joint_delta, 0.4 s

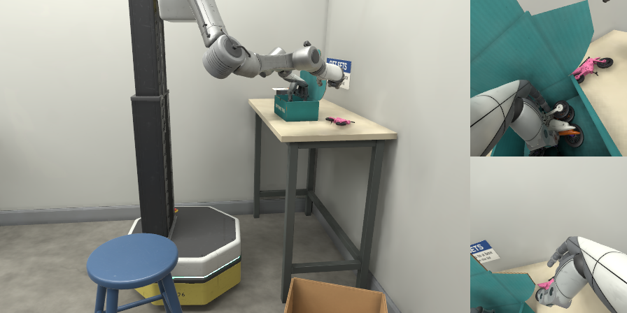R joints 15 34 -42 103 24 -28 81, 619 -92 959, 11 81 -57, 99 -13 -1, 32, tips 13 17 134, 16 84 135, 7 47 80, -11 44 71. L joints 15 17 -54 98 -14 -84 79, 532 92 844, 0 0 -100, -94 -34 0, 27, tips 14 -20 134, 17 -80 135, 7 -48 68, -11 -46 60. Torso joints 896. Base. Camera 214 -1589 1129, 2 95 -30, 100 -2 0

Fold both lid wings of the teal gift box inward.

R499500500501499499500499t500501500i500500500m500500500r500500500 L470556547640537481475505t500503500i500495500m500501511r500502510 B500500500
